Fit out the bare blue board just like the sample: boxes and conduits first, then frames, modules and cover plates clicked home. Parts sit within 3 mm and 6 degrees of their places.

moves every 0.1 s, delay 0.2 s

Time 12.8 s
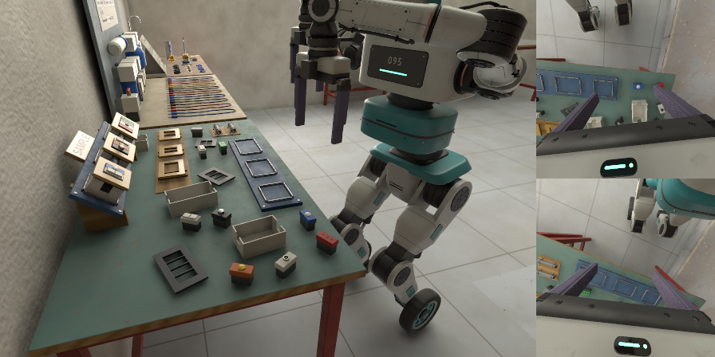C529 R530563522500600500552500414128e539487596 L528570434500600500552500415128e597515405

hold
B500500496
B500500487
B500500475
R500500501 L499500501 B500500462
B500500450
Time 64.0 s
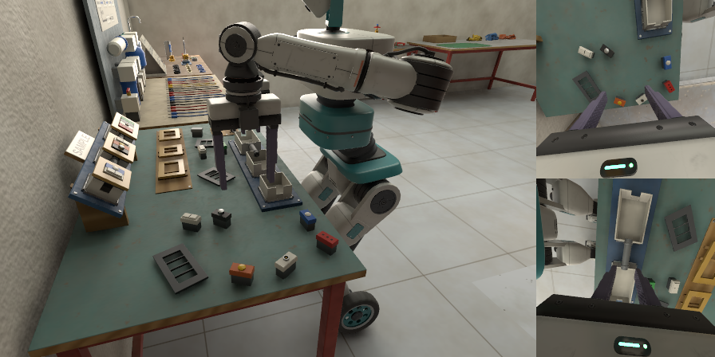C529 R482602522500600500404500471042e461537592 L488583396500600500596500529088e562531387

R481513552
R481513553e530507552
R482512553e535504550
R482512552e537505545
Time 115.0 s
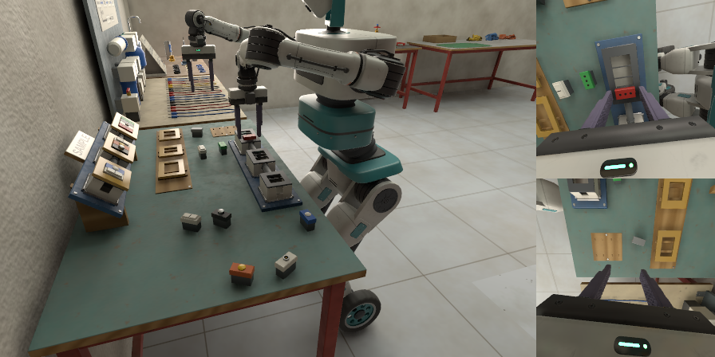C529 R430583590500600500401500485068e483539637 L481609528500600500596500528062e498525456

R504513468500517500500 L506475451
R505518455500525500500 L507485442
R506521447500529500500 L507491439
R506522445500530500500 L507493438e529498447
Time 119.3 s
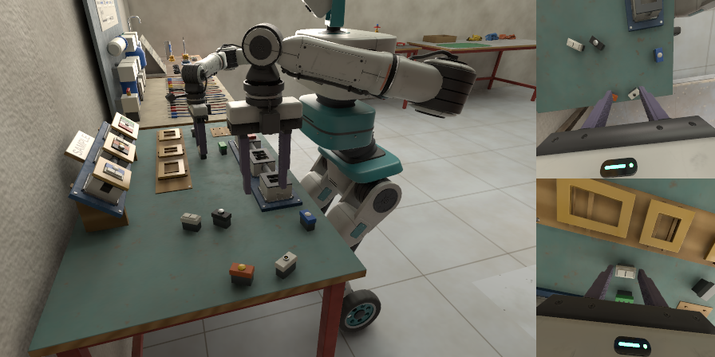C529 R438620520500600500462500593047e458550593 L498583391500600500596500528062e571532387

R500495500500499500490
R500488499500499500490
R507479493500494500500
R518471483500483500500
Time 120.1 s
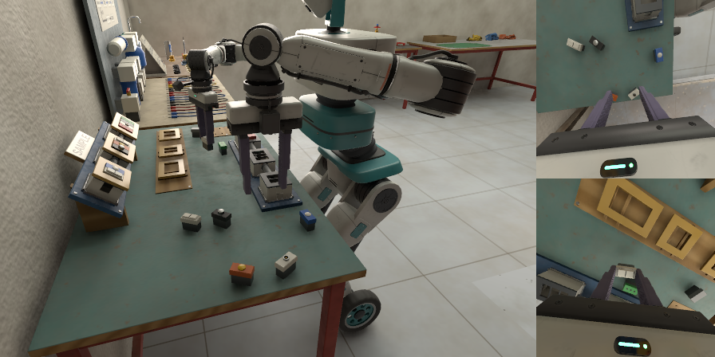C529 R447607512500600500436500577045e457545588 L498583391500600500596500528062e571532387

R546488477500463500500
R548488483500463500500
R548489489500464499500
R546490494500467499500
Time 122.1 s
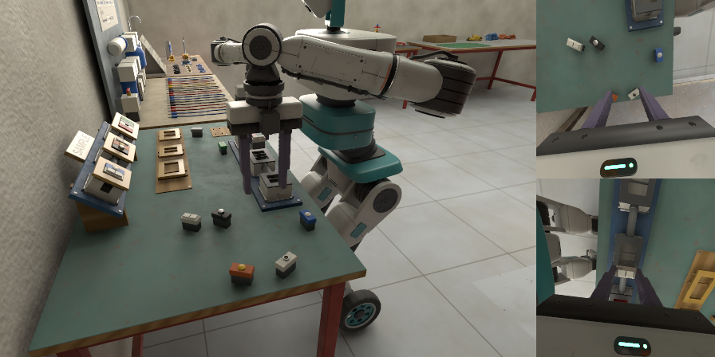C529 R490601497500600500404500471045e457542564 L498583391500600500596500528062e571532387

R500514500
R500514500
R500514500
R500516501
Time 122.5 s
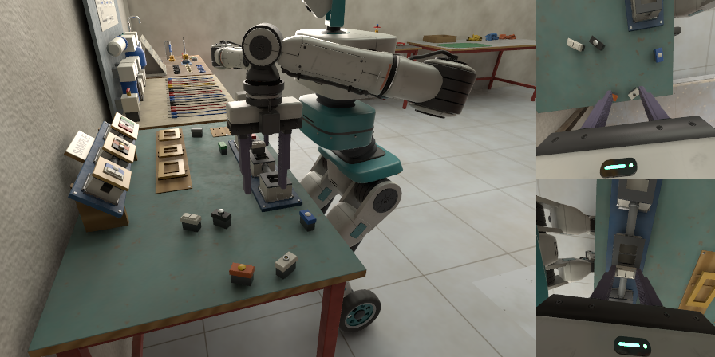C529 R490606497500600499404500472045e457545565 L498583391500600500596500528062e571532387

R500517500
R500518500
R500519500
R500514501
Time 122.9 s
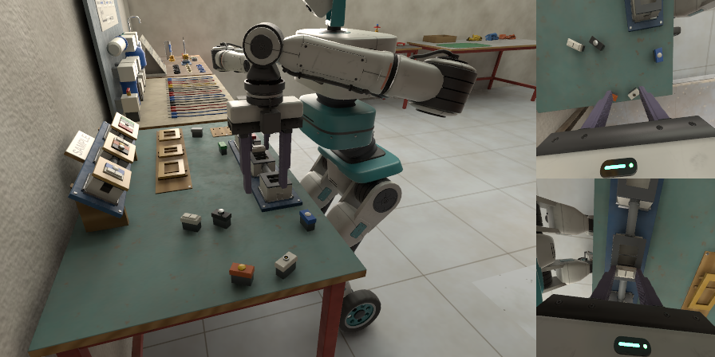C529 R490610497499600499404499472045e457547565 L498583391500600500596501528062e571532387

R500514501
hold
hold
R500507501500500499517 L501507496500496500506
R500502501 L504515492500491500500
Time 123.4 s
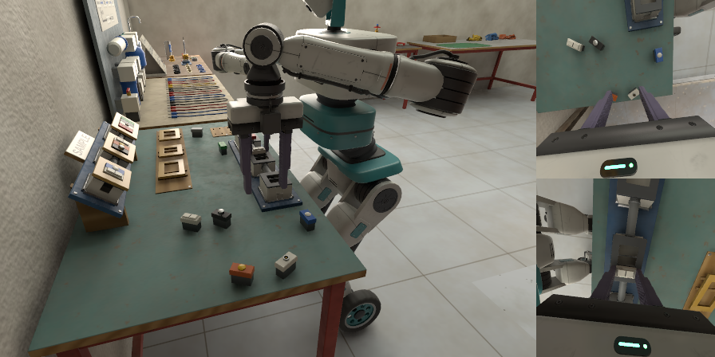C529 R490611497500600499404499472045e457548565 L498583391500600500596500528062e571532387

R500500501 L510527487500485500500
L515537482500479500500
L516541480500477500500
L515539481500479500500
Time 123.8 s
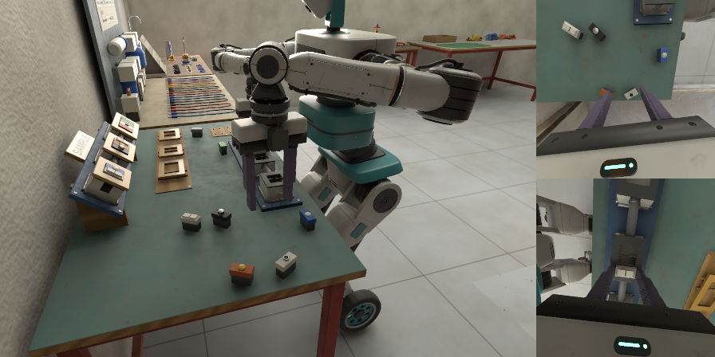C529 R490611497500600500404500472062e457548565 L501592387500600500590500544068e574535387

L513532484500482500500
R500499500 L510525488500486500500
R500491500 L507517492500491500500
R498482502 L504510495500495500500
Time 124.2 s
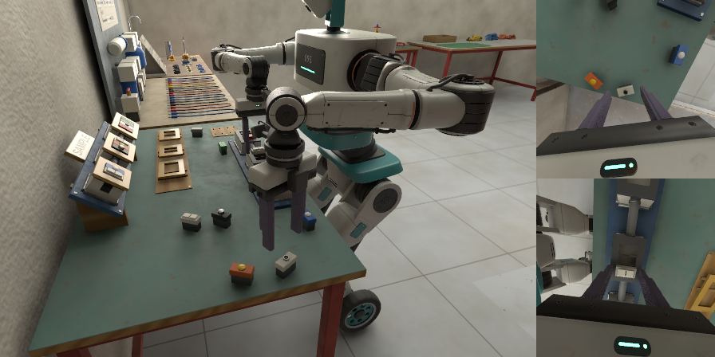C529 R490610497500600499404500472062e457548565 L507607379500600500572500569068e581540387

R491472514 L502504498500497500500
R482467528
R474473541
R469484548 L500500500
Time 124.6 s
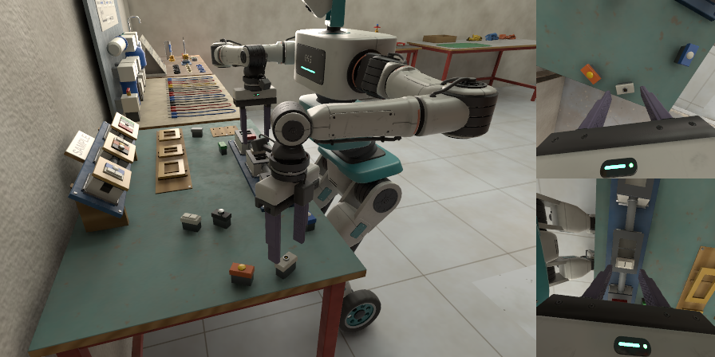C529 R487601502500600499404500472062e457544568 L509611377500600500567500574068e583541387

R467490551
R466491552e512497559
R466492552e517495556
R466492552e520499552 Le500498501
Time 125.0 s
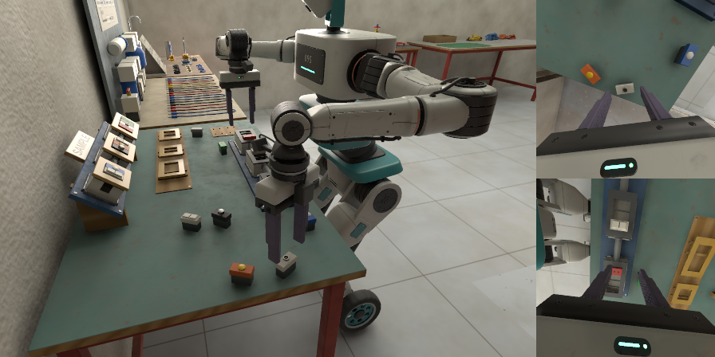C529 R474594522501600499404500472062e457541592 L509611377500600500567500574068e583541387

R467492552
R466491552501500501500
R466492552
R466492552
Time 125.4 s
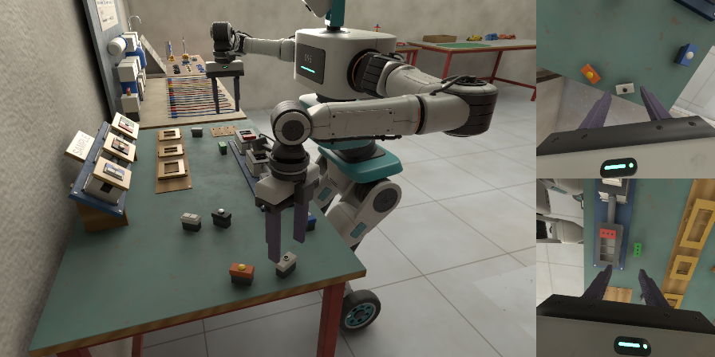C529 R459590545501600499404500472062e466541616 L509611377500600500567500574068e583541387

R467492552
R467491551
R469492548
R471493543
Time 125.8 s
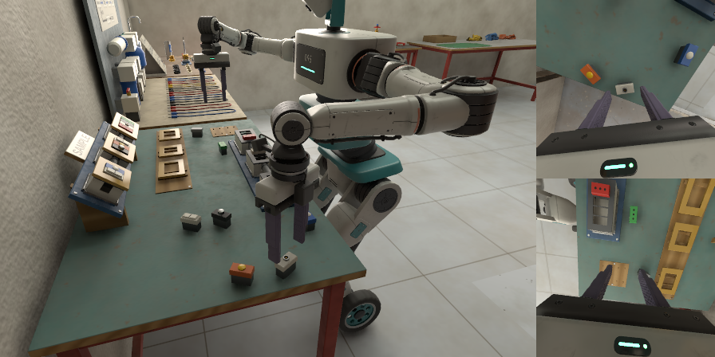C529 R444586568500600499404500472062e477541631 L509611377500600500567500574068e583541387

R476494536
R481496528
R488497518
R493498511
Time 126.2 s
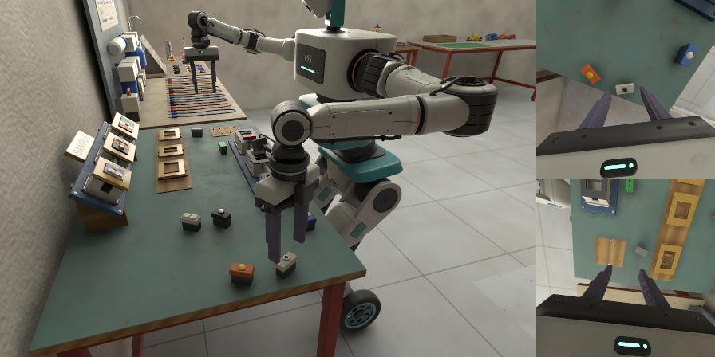C529 R434584584500600499404500472062e482541636 L509611377500600500567500574068e583541387

R497499505501500500500
R499500501
hold
hold
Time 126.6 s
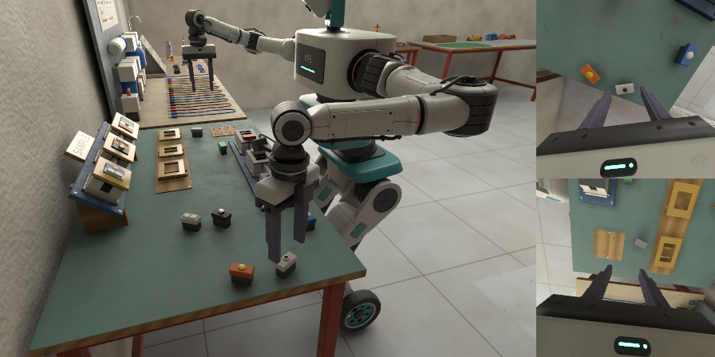C529 R430583590500600499404500472062e483541637 L509611377500600500567500574068e583541387

L499505500
L498511500
L498516500
L499517500
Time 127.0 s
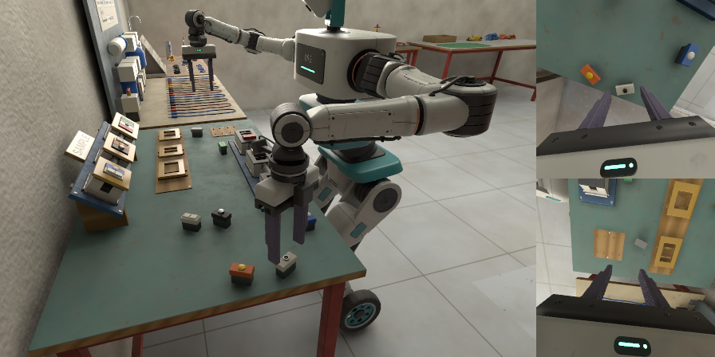C529 R430583590500600500404500472062e483541636 L508613377500600500567500574068e583541387

L500514500
L500509500
hold
hold
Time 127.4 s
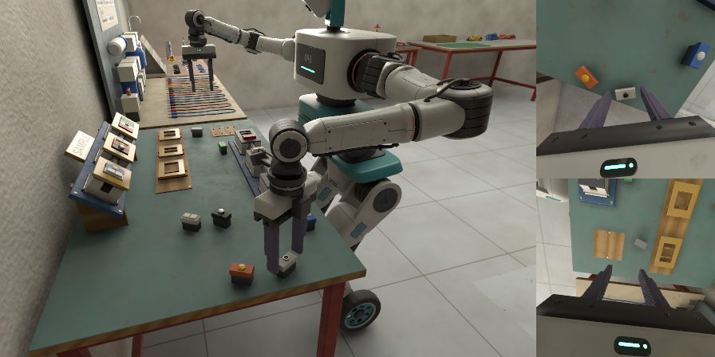C529 R430583590500600500404500472062e483541636 L508619377500600500567500574068e582542387

hold
L500500500500500500460
L500500500500500500460
L500500500500500500460
hold
L500500500500500500460
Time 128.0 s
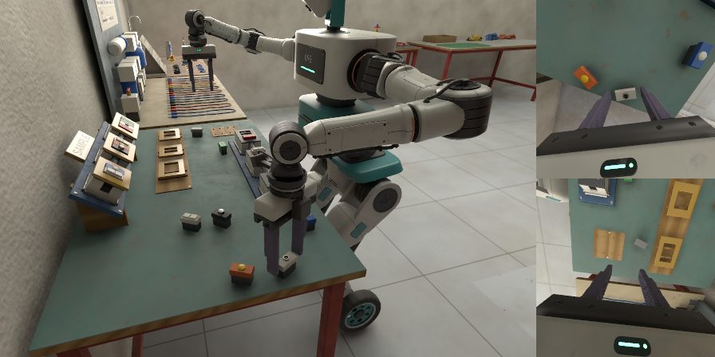C529 R430583590500600500404500472062e483541636 L508619377500600500567500574068e582542387

L500500500500500500490
L500495500500500500490
L500487500500500500490
L499473505500501500500
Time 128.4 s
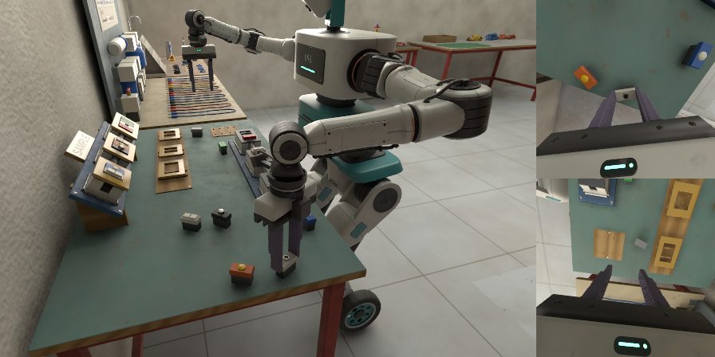C529 R430583590500600500404500472062e483541636 L508619377500600500567500574045e582542387

L498459513500502500500
L495457528500503500500
L492467545500504500500
L490480556500505499500e485488500
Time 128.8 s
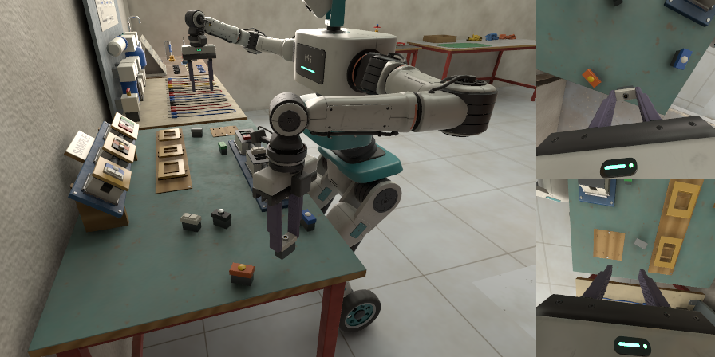C529 R430583590500600500404500472062e483541636 L507608380500600500568500573045e583540387

Re502497501 L489491561501506499500
L488496562501506500500
L489498562501506500500
L489498563501506500500
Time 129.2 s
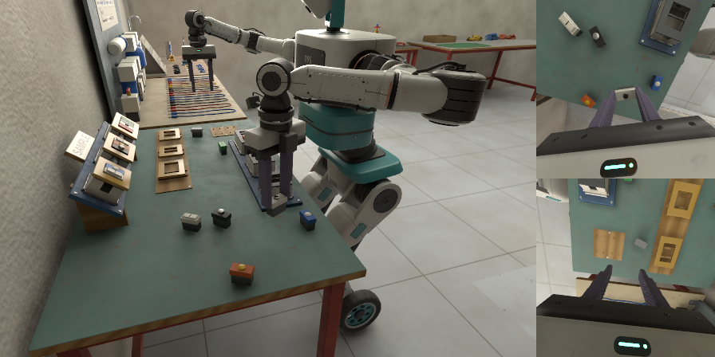C529 R430583590500600500404500472062e483541636 L503598402500600499573500568045e577536387

L489498563501507500500
L489498563501507500500
L488497563501506500500
L488497564501506500500
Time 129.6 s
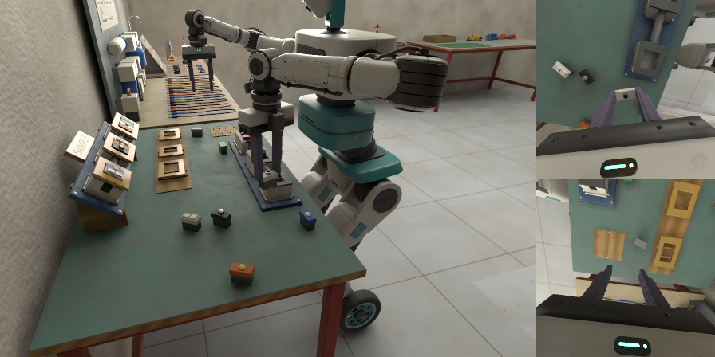C529 R430583590500600500404500472062e483540637 L498597432500600499580501560045e561530388

L488497563502506500500e449485526
L488498563502506500500e450485531
L488497563501506501500e451487536
L488497563501506501500e453490541
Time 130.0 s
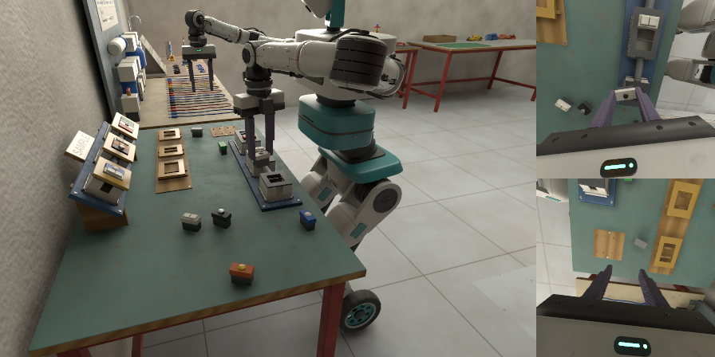C529 R430583590500600500404500472062e483540637 L493596460501600499585500552045e538524397

L488497563501506500500e457492545
L488498563501506500500e461494549
L488497563501507501500
L488497562501507501500
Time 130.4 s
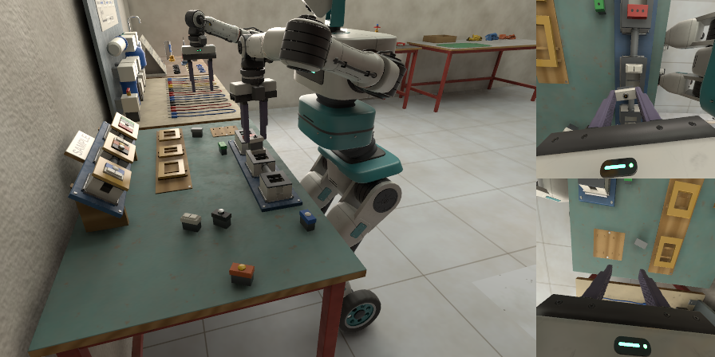C529 R430583590500600500404500472062e483540637 L488594487501600499590500544045e517519415

L488497562501506501500
L488499560501506500500
L489501556501506500500
L490505546501504501500
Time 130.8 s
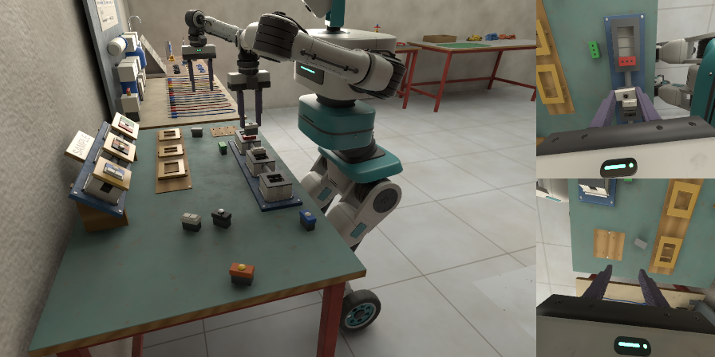C529 R430583590500600500404500472062e483540637 L483593514500600499594500535045e503518439

L492511534501503502500
L494515521501502501500
L497513510
L498508503
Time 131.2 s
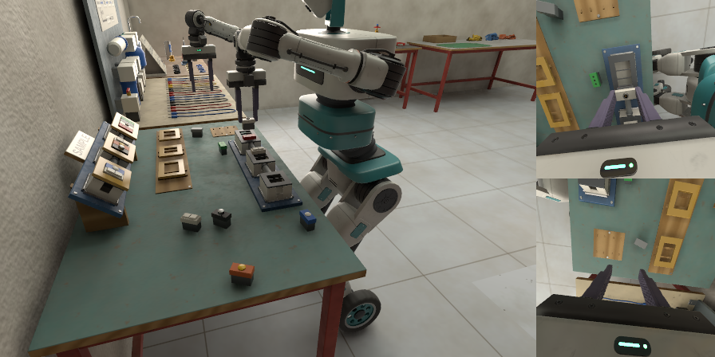C529 R430583590500600500404500472062e483540637 L480596531500600499595500530045e498521459

hold
hold
hold
L500500500
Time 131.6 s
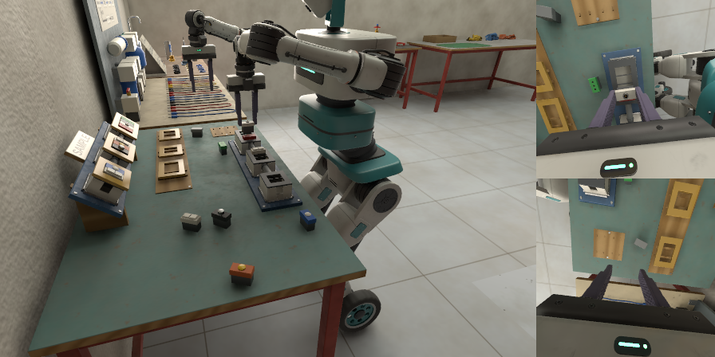C529 R430583590500600500404500472062e483540637 L479600534500600500596500529045e498523462

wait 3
L500503500
L500506500
L500510499
L499513499
L499514500
